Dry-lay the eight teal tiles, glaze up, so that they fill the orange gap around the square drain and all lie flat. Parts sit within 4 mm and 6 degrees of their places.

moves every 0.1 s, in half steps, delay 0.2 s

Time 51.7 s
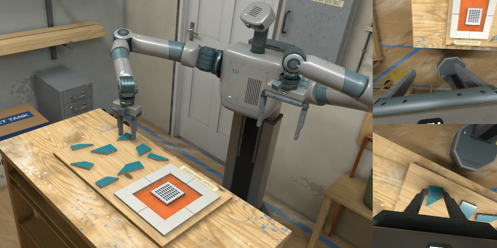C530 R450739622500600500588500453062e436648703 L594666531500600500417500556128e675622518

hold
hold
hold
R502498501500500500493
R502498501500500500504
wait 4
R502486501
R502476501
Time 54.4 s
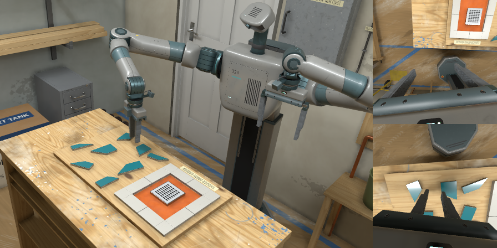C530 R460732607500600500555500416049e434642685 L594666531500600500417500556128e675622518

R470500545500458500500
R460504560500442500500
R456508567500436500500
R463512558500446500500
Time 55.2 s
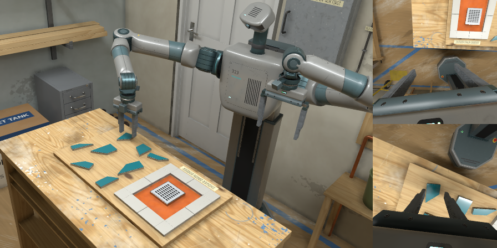C530 R450734622501600500588500452062e436648703 L594666531500600500417500556128e675622518

hold
hold
R503502504
R502508505499502502500
R502516505
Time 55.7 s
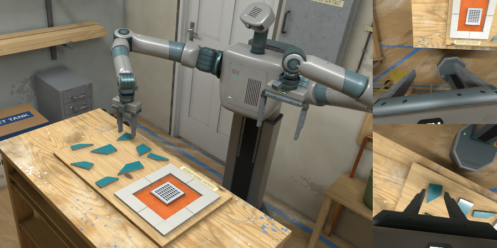C530 R450735622500600500589500454062e436648704 L594666531500600500417500556128e675622518

R503520504e498498495
R504518502
R502512501
R502506501
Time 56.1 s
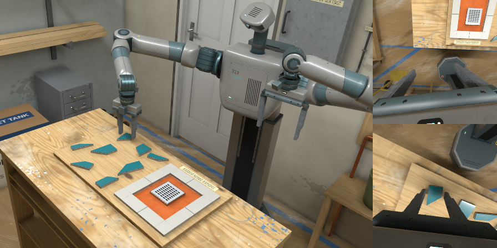C530 R450738622500600500588500453062e436648703 L594666531500600500417500556128e675622518

hold
hold
R502498501500500500479
hold
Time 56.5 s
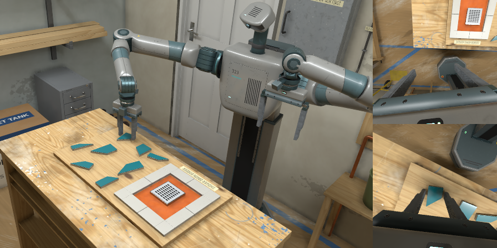C530 R450739622500600500588500453062e436648703 L594666531500600500417500556128e675622518

hold
hold
R502498501500500500493
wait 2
R502488501
R502476501
R503464499
R506462497500504500500
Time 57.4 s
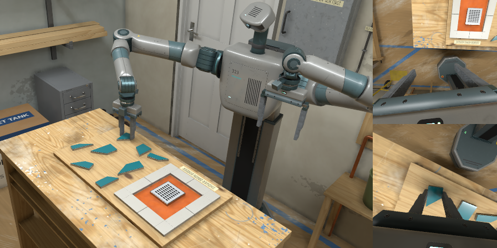C530 R450738622500600500588500453047e436648703 L594666531500600500417500556128e675622518

R516468481500518500500
R529476461500538500500
R549486433502564501500
R562494411500586500500e489470382
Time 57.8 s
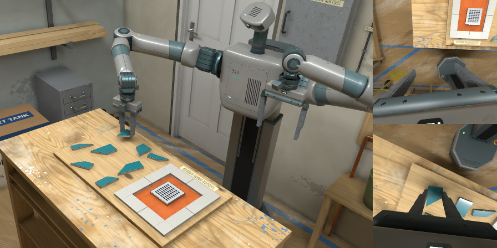C530 R451732620500600500585500448047e436646701 L594666531500600500417500556128e675622518

R575498395500600500500e493468361
R578498390498604499500e503474352
R582496387498608499500e511478350
R582498387497610501500e520482350
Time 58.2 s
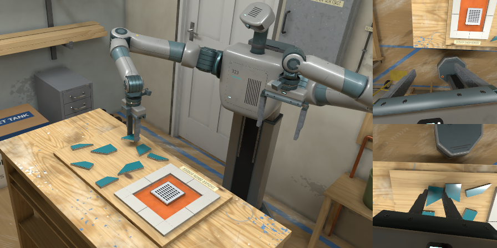C530 R461732605500600501549501413047e434641678 L594666531500600500417500556128e675622518

R585498384497614501500e528486350
R585498380497616501500e537488350
R588498379498618499500e549490350
R588498379498618499500
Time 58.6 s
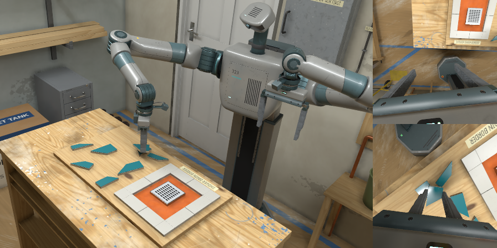C530 R476732585499600501485501401047e439637652 L594666531500600500417500556128e675622518

R586498378497618501500
R586498378497618501500
R586502378497618501500e579500370
R586504378497618501500
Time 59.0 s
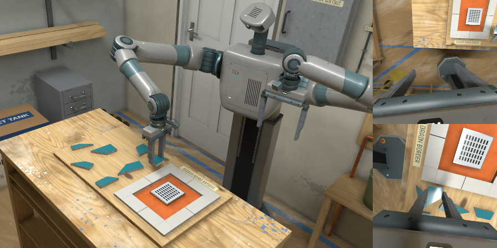C530 R491732563500600501424500435047e449636628 L595666531500600500417500556128e675622518

R585506380497618501500
R585506380497618501500
R583508383497616501500
R580508386497612501500
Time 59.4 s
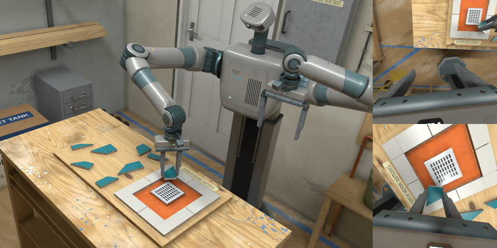C530 R506733541500600501400500500047e465637606 L595666531500600500417500556128e675622518

R566506404497594501500e598516420
R549504428497572501500
R527502458497544501500
R512502481497522501500
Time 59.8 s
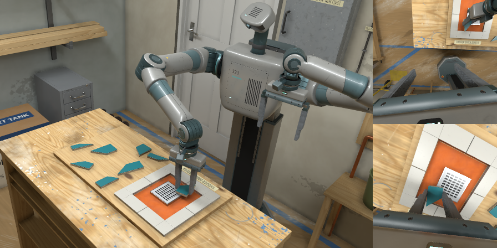C530 R519735522500600501419499559047e482640592 L595666531500600500417500556128e675622518

R502500496498508499500
hold
hold
hold
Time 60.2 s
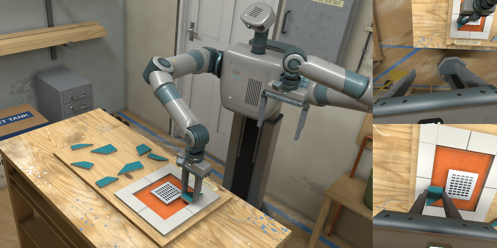C530 R522735518500600500429500570047e485640590 L595666531500600500417500556128e675622518

hold
hold
R498496504
R497496505
